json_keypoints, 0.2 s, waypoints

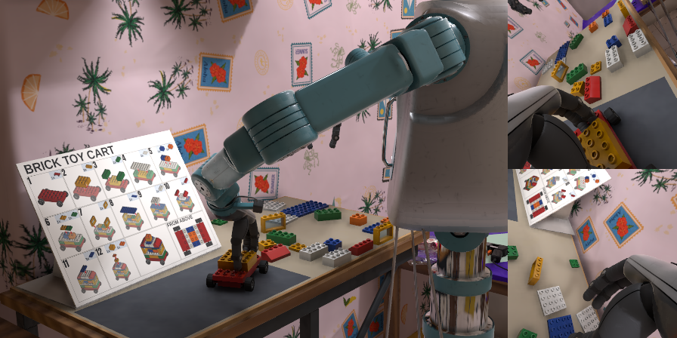R 379 -280 208, 1 0 -100, 94 34 0, 42, tips 15 18 124, 24 75 125, 6 75 125. L 412 183 59, 0 0 -100, -6 100 0, 57, tips 17 -10 124, 25 -82 125, 7 -82 124. Base. Camera -129 1506 585, 35 -91 -23, -93 -36 -2
{"right": {"points": [378.2, -279.8, 327.9, 349.7, -290.7, 207.8, 407.9, -269.5, 208.0], "thumb": [15.1, 18.1, 124.5], "index": [23.6, 75.1, 125.5], "middle": [6.2, 75.1, 125.3]}, "left": {"points": [411.8, 183.1, 179.1, 409.9, 221.9, 59.2, 414.3, 145.0, 59.0], "thumb": [16.8, -10.3, 124.2], "index": [25.0, -82.4, 124.9], "middle": [7.4, -82.3, 124.3]}, "base": [0.0, 0.0, 0.000]}

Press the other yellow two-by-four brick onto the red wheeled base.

{"right": {"points": [380.3, -279.2, 327.3, 351.5, -290.1, 207.2, 409.7, -269.0, 207.3], "thumb": [15.2, 17.4, 124.4], "middle": [6.2, 75.0, 125.3]}, "left": {"points": [410.7, 184.5, 161.6, 409.5, 219.6, 42.6, 413.1, 157.1, 40.6], "thumb": [18.9, -49.4, 114.5], "index": [22.7, -62.8, 122.5], "middle": [6.3, -62.7, 120.2]}, "base": [-0.1, 0.0, 0.000]}
